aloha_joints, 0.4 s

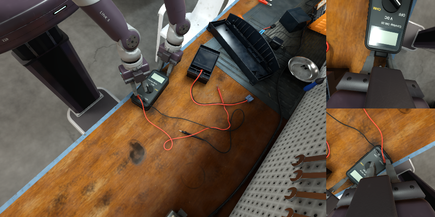R joints -49 51 39 62 -34 26 100, 408 122 90, 25 -9 -96, -35 -94 0, 30. L joints 29 45 71 44 37 33 -143, 395 289 23, 5 -34 -94, -99 -15 0, 36. Torso joints 938. Camera 672 -90 693, -22 33 -92, 74 66 6
[0.498, 0.777, 1.237, 0.772, 0.638, 0.573, -2.493, 0.38, -0.849, 0.887, 0.677, 1.086, -0.594, 0.461, 1.742, 0.32, 0.938]

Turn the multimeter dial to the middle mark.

[0.498, 0.776, 1.237, 0.773, 0.636, 0.575, -2.492, 0.00, -0.791, 1.134, 0.401, 0.943, -0.019, 0.662, 1.257, 0.32, 0.938]
